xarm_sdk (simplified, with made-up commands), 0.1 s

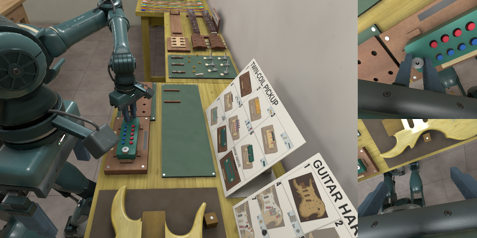R 364 -220 1163, 0 0 -100, 0 -100 0, 110. L 337 200 918, 0 0 -100, -56 -83 0, 20. Base. Camera 525 -386 1471, -2 73 -68, 100 7 5
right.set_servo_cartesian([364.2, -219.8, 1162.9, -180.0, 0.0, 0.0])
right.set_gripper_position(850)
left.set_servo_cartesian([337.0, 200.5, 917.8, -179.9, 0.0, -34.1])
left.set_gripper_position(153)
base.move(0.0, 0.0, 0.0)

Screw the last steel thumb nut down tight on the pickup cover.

right.set_servo_cartesian([364.4, -219.9, 1163.0, -180.0, 0.0, 0.0])
left.set_servo_cartesian([337.1, 200.6, 917.8, -179.9, 0.0, -34.5])
left.set_gripper_position(292)
base.move(-0.1, 0.1, 0.0)
